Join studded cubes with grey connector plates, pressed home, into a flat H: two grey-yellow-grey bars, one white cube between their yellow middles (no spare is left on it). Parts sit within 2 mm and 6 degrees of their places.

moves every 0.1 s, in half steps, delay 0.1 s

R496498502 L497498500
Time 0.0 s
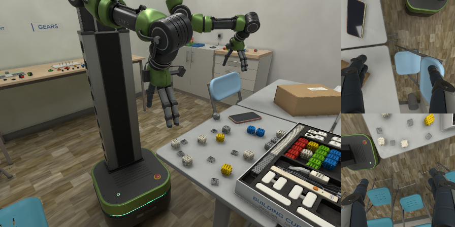C527 R490565381500600500553500415126t500425646i512574647m488574647e437481419 L589565526500600500447500585126t500575645i512426647m488426647e512501517

B498495500
B493483500
B487468500
B483456500
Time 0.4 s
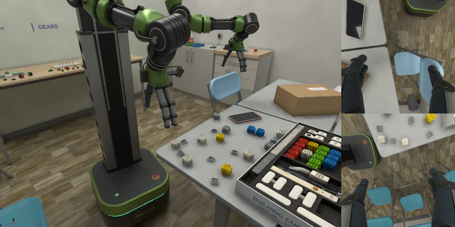C527 R486565381499600500553501415126t500425646i512574647m488574647e430481418 L584566525499600500447500585126t500575645i512426647m488426647e505501516

B481451500
R487496499 B482454500
B486465500
B492482500
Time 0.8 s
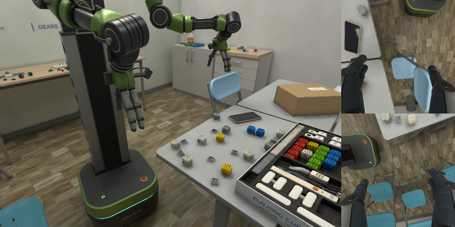C527 R462564376501600500553500415126t500425646i512574647m488574647e411481415 L560564521501600500447500585126t500575645i512426647m488426647e486501512

hold
hold
hold
hold
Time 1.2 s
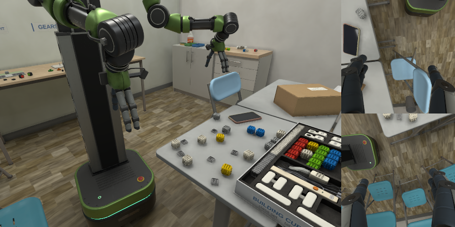C527 R465565377499600500553500415126t500425646i512574647m488574647e411480414 L564566521499600500447500585126t500575645i512426647m488426647e486501512

hold
hold
hold
hold
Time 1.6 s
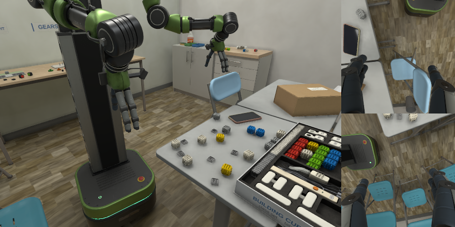C527 R462565376500600500553500415126t500425646i512574647m488574647e410481415 L561565521500600500447500585126t500575645i512426647m488426647e484501512

hold
hold
hold
hold
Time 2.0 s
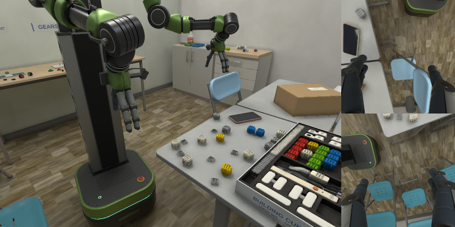C527 R464565377500600500553500415126t500425646i512574647m488574647e410480415 L562566521500600500447500585126t500575645i512426647m488426647e485501512

R492510485494502492500 L501504477494498492500t500498500i500502500m500502500
R492526469486504485500 L512514452488496484500t500490500i500510500m500510500
R491542450476506476500 L523526422480492474500t500488500i500512500m500512500
R491550437468508472500 L529530400474490469500t500489500i500511500m500511500
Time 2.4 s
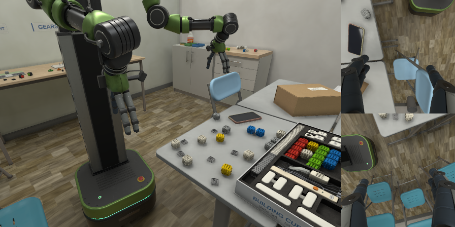C527 R463568372506600494551492414126t500425646i512574647m488574647e408482415 L564567515507600495446508584114t500567646i512435647m488435647e484501512

R488550426464508468500 L528528386468486470500t500489500i500511500m500511500
R485544423461506469500 L525524383465482470500t500489500i500511500m500511500
R480536422459506467500 L518518383463480473500t500489500i500511500m500511500
R478530422458504469500 L512514386463476476500t500489500i500511500m500511500
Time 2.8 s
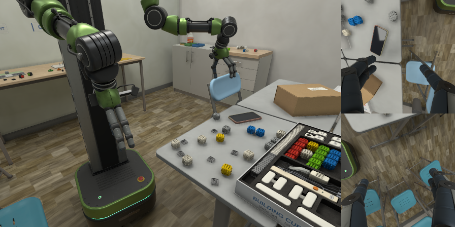C527 R462576359523594473544466417126t500425646i512574647m488574647e400489418 L570572496525595479442532575088t500553646i512448647m488448647e481502510

R474522424457504470500 L508508387463474478500t500489500i500511500m500511500
R471514424457504473500 L502506391462472483500t500489500i500511500m500511500
R467506429456504475500 L499502395462472486500t500489500i500512500m500512500
R465498430456502475500 L495500400461470490500i500507500m500507500
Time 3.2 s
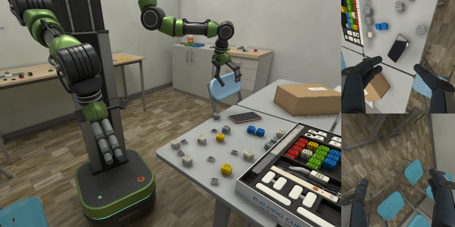C527 R459579346536580452534441427126t500425646i512574647m488574647e391494421 L572574477540585466437552557061t500540646i512461647m488461647e478503508

R460490436454502476500 L492496403461470493500t500491498i500507499m500507499
R458482439453500478500 L488494407461468496500t500497500i500503500m500503500
R455474445453500481500 L484492415462468498500t500493499i500506499m500506499
R453468448452500482500 L480492419463468503500t500482495i500515497m500515497
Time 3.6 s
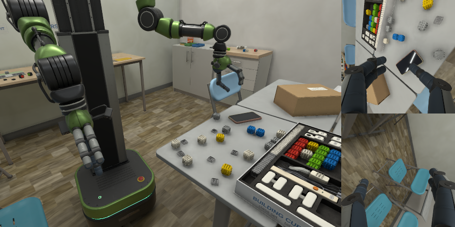C527 R453576335546559434525420445126t500425646i512574647m488574647e383498427 L571573460550575457431564532048t500533645i512468646m488468646e475503508

R452462455452500482500 L479492423464468505500t500495499i500504499m500504499
R449460461452500485500 L478490425465468507500t500505501i500497501m500497501
R454460471458500487500 L475490431465466509500t500510503
R460464479464500490500 L473490437465466512500
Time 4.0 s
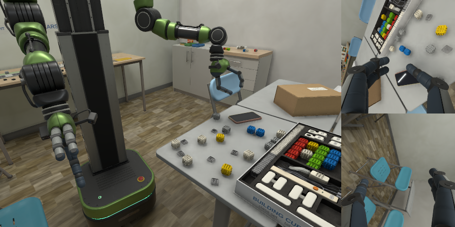C527 R445570327550536421517407468126t500425646i512574647m488574647e376502433 L568571447556568452425566505042t500530645i512471646m488471646e472504507

R474474488477500493500 L472492441467466516500
L471492445469468518500
L469492447470468519500
L467494450469468521500
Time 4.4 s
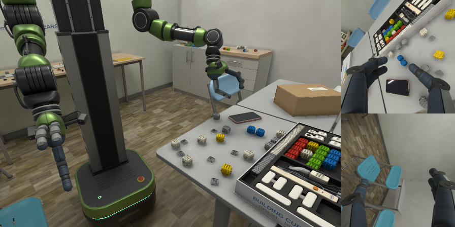C527 R442566325551526418514403478126t500425646i512574647m488574647e374503435 L564570438560564452421557478045t500532646i512469647m488469647e469504507

L465494451470468522500
L464496456471470525500
L463494460472470526500
L463496463474470527500
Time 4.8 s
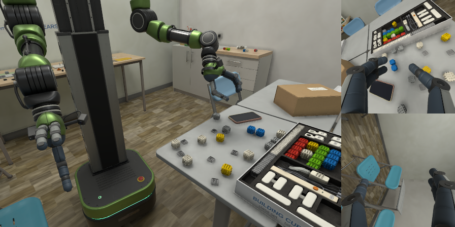C527 R442567325551526418514403478126t500425646i512574647m488574647e374503435 L558570430560564452420541455045t500532646i512469647m488469647e467505507

L461496463475472529500
L459498465474472530500
L458500466475472531500
L458500469477472533500
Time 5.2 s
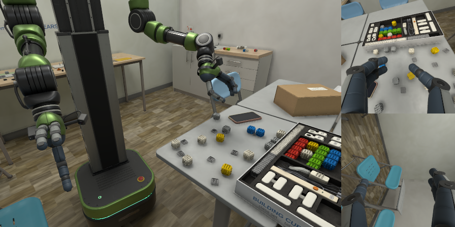C527 R442567325551526418514403478126t500425646i512574647m488574647e374503435 L552570423557567452424519437045t500532646i512469647m488469647e465505508

L463498473479476530500
L470498479485482524500
L481498489490490515500
L488500495
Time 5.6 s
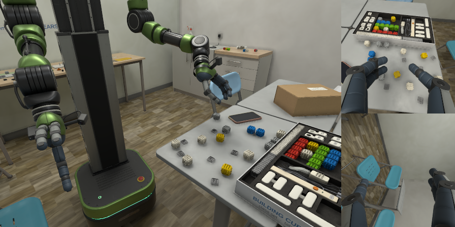C527 R442567325551526418514403478126t500425646i512574647m488574647e374503435 L547570419552571452431502428045t500532646i512469647m488469647e463505508

L494500500497498503500
hold
hold
hold
hold
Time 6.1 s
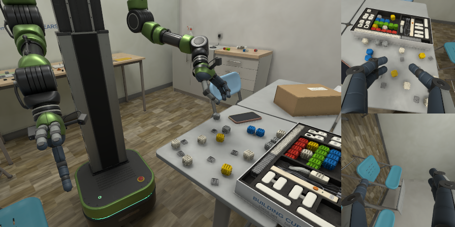C527 R442567325551526418514403478126t500425646i512574647m488574647e374503435 L546570419552571452432500427045t500532646i512469647m488469647e463505509

hold
hold
R497498503 L499496502
hold
L497496503
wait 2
R499498502
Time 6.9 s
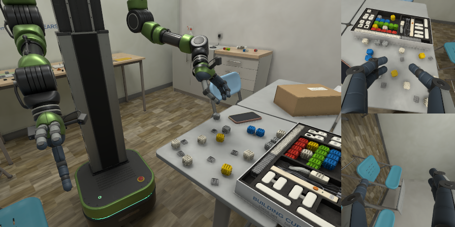C527 R442566325551526418514403478126t500425646i512574647m488574647e374503436 L546570419552571452432500427045t500532646i512469647m488469647e463505509

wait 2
R499496502
Re499506502 Le500506500
hold
Re499518504 L499498502e499516502
Re498520506 Le499520502
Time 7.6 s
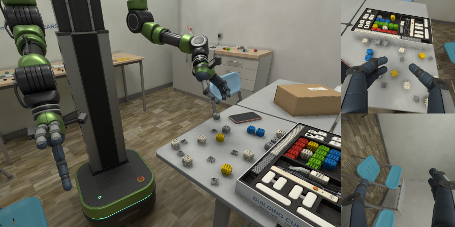C527 R442566325551526418514403478126t500425646i512574647m488574647e374504436 L546570419552571452432500427045t500532646i512469647m488469647e463506509

Re496526507 Le497524503
Re496528507 Le497526503
Re496530507 L499496502e497530503
Re496534507 Le496532502
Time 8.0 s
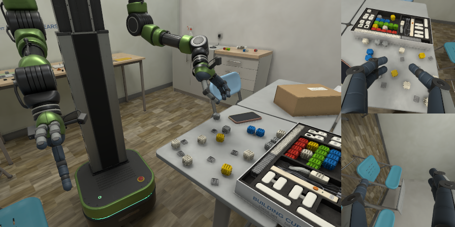C527 R442566325551526418514403478126t500425646i512574647m488574647e373508437 L546570419552571452432500427045t500532646i512469647m488469647e462511510

Re496538507 Le495536503
Re495542509 Le497540503
Re495544509 Le497542503
Re496546507 Le497546503
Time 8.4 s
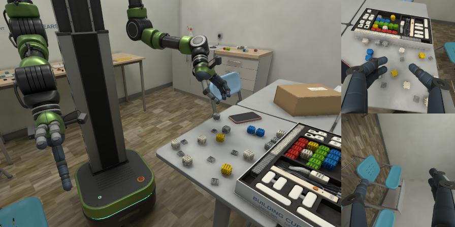C527 R442566325551526418514403478126t500425646i512574647m488574647e372515439 L546569419552571452432500427045t500532646i512469647m488469647e461517510

Re496548507 Le497548503
Re498552506 Le499550502
Re498554506 Le500552500
R499496502e499554504 Le500554500
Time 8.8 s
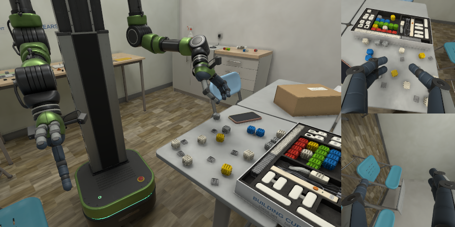C527 R442566325551526418514403478126t500425646i512574647m488574647e371523440 L546569419552571452432500427045t500532646i512469647m488469647e460525511

Re497554503 Le501554498
Re499554502 Le503554497
Re500554500 Le503554497
Re501554498 Le505554497
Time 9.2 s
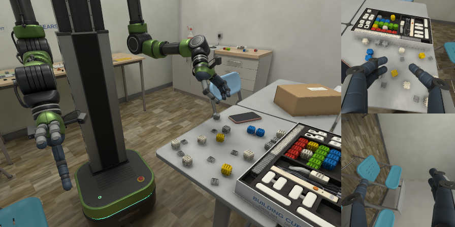C527 R442566325551526418514404478126t500425646i512574647m488574647e371533441 L546569419552571452432500427045t500532646i512469647m488469647e460534511

Re501554498 Le507554495
Re503554497 Le507554495
Re504554495 Le508554494
Re504554493 Le509554492
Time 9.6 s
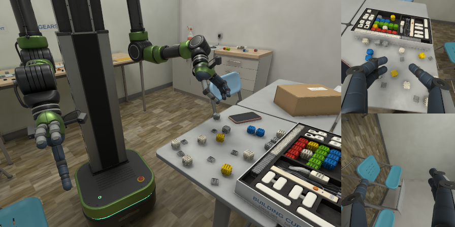C527 R442566325551526418514403478126t500425646i512574647m488574647e371542441 L546569419552571452432500427045t500532646i512469647m488469647e461543510

Re504554493 Le511554491
Re505554491 Le511554491
Re505552491 Le514554491
Re506552490 Le515552489
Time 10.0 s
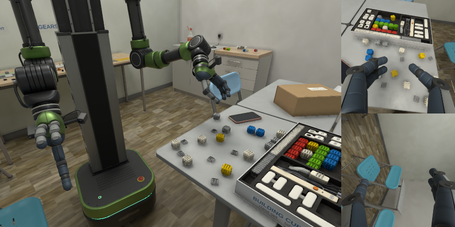C527 R442566325551526418514403478126t500425646i512574647m488574647e372551440 L546569419552571452432500427045t500532646i512469647m488469647e462552509

Re508550488 Le515552489
Re508550488 Le516552488
Re509550487 Le516552488
R499500502e509550487 Le517552486
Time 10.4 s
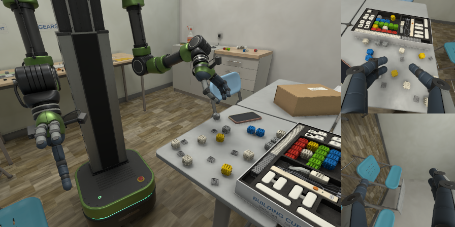C527 R442566325551526418514403478126t500425646i512574647m488574647e373559438 L546569419552571452432500427045t500532646i512469647m488469647e465561508

Re509550484 L500498500e519550485
Re510548482 Le520550483
Re510548482 Le522550484
Re511548481 Le523550483
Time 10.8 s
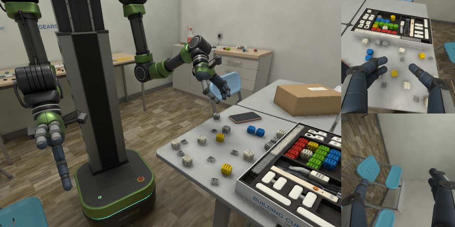C527 R442566325551526418514403478126t500425646i512574647m488574647e374567435 L546569419552571452432500427045t500532646i512469647m488469647e468569505

Re511546481 Le523548483
Re510540482 Le520542483
Re509534484 Le517536486
Re509528487 L499500502e515530489
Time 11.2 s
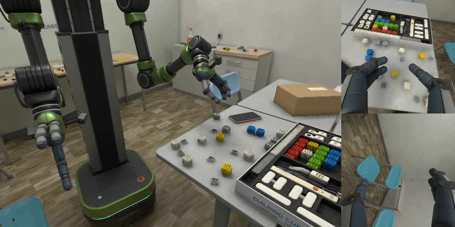C527 R442566325551526418514403478126t500425646i512574647m488574647e376574433 L546569419552571452432500427045t500532646i512469647m488469647e471576503

R499500502e508526488 Le514526491
Re506522490 Le512522489
Re506518490 L499500502e511520491
Le509516492
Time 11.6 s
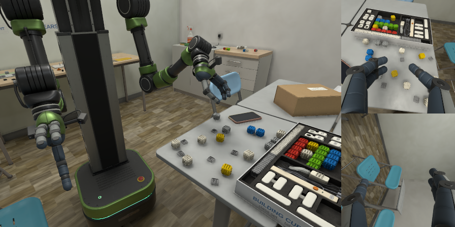C527 R442566325551526418514403478126t500425646i512574647m488574647e377578431 L546569419552571452432500427045t500532646i512469647m488469647e473580501

hold
hold
R499500502e503506497 Le503506497
hold
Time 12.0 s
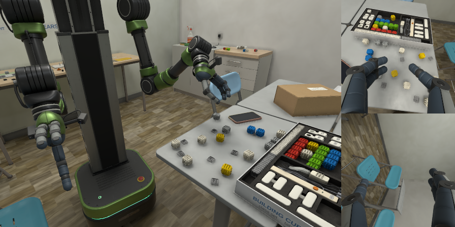C527 R442566325551526418514403478126t500425646i512574647m488574647e377579430 L546569419552571452432500427045t500532646i512469647m488469647e474582500

L499500502
hold
hold
L510528516498506499500
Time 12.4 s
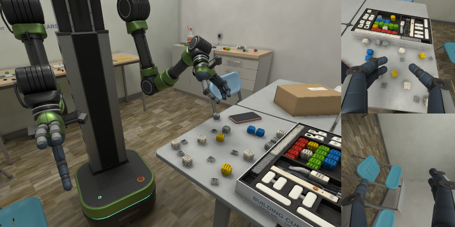C527 R442566325551526418514403478126t500425646i512574647m488574647e378580430 L546569419552571452432500427045t500532646i512469647m488469647e474582500

L522558533498514499500
L536592550497520497500
L542606558497524497500
L547616562497526497500
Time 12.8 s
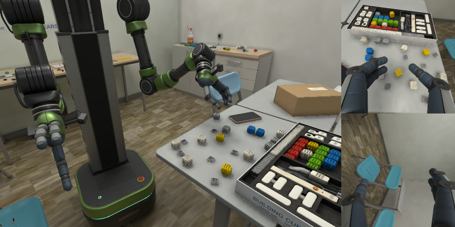C527 R442566325551526418514403478126t500425646i512574647m488574647e378580430 L551582425548570446425500434046t500532646i512469647m488469647e472583505

L545614561497526497500
L541602554498524499500
L531584546498520499500
L519552530
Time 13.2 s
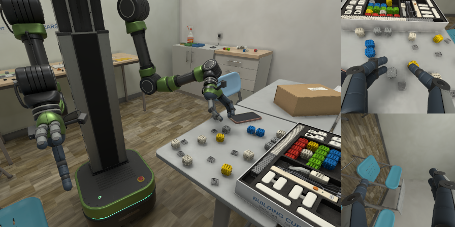C527 R442566325551526418514403478126t500425646i512574647m488574647e378580430 L558599434540568439416500445046t500532646i512469647m488469647e472584508

L510526516
hold
L499500502500500500500
hold
hold
